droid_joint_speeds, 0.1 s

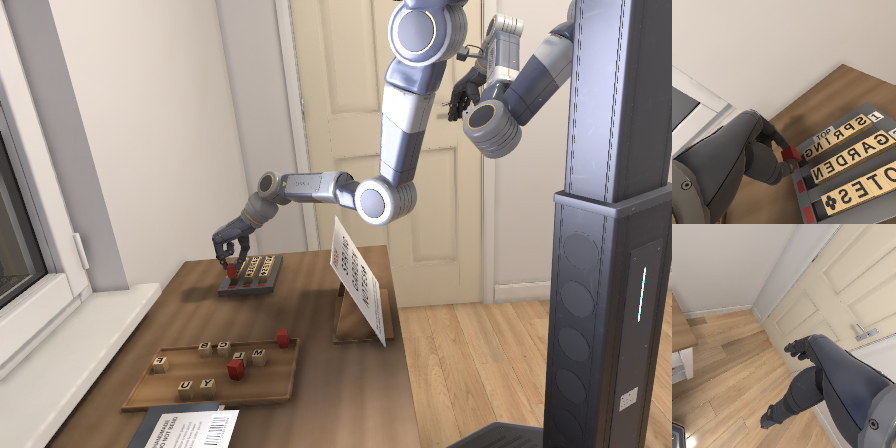R joints -66 50 72 128 -37 -97 -36, 423 -165 334, 0 0 -100, 100 0 0, 96, tips 15 -12 123, 21 106 124, 4 106 125, -13 107 122, -28 104 102. L joints 32 22 -10 62 -31 -50 52, 519 500 73, 7 14 -99, -48 -86 -15, 7, tips 15 -30 124, 16 -60 125, 7 -45 63, -10 -43 56, -22 -42 50. Torso joints 689. Base. Camera -587 724 550, 85 -40 -34, -46 -88 -10

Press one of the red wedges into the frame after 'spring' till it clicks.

[0.01, 0.00, 0.00, -0.01, 0.00, 0.00, 0.00, 0.00, 0.000, 0.000, 0.000, 0.000, 0.000, 0.000, 0.000, 0.000, 0.000, 0.000, 0.000, 0.000, 0.000, 0.000, 0.000, 0.00, 0.01, 0.00, -0.01, 0.00, 0.00, 0.00, 1.00, 0.000, 0.000, 0.000, 0.000, 0.000, 0.000, 0.000, 0.000, 0.000, 0.000, 0.000, 0.000, 0.000, 0.000, 0.000, 0.000, 0.000, 0.000, 0.00]
